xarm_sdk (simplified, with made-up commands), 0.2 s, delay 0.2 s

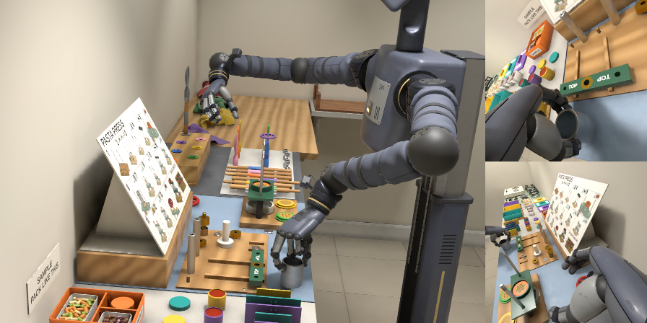R 502 -243 1057, -42 53 -73, 78 62 0, 62, tips 14 8 124, 24 85 125, 6 85 125, -10 40 66, -22 39 60. L 395 324 852, -4 14 -99, -94 -33 -1, 45, tips 15 -16 124, 24 -76 125, 6 -77 125, -10 -41 63, -21 -39 57. Base. Camera 717 1595 1521, -14 -94 -31, -99 13 6
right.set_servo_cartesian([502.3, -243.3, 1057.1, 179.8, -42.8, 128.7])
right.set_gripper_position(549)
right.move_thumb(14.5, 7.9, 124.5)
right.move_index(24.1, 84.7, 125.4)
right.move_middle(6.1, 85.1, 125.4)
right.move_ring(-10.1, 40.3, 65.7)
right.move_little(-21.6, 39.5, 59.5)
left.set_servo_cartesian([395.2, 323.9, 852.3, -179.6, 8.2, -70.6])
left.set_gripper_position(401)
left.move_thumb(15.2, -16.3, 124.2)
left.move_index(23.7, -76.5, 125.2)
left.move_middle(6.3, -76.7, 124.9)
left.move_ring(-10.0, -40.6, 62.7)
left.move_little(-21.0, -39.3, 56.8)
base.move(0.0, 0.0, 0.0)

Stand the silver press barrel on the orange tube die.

right.set_servo_cartesian([502.1, -243.5, 1057.2, 179.8, -42.8, 128.7])
right.move_thumb(14.5, 7.5, 124.5)
right.move_index(24.0, 84.9, 125.4)
right.move_middle(6.1, 85.3, 125.4)
right.move_ring(-10.1, 40.4, 65.5)
right.move_little(-21.1, 39.5, 59.3)
left.set_servo_cartesian([396.3, 313.0, 893.9, -179.6, 8.2, -70.6])
left.set_gripper_position(271)
left.move_thumb(16.3, -33.3, 121.2)
left.move_index(22.8, -67.7, 124.1)
left.move_middle(6.3, -68.0, 122.8)
left.move_ring(-10.0, -40.6, 58.8)
left.move_little(-20.1, -40.0, 54.6)
base.move(-0.1, 0.0, 0.0)
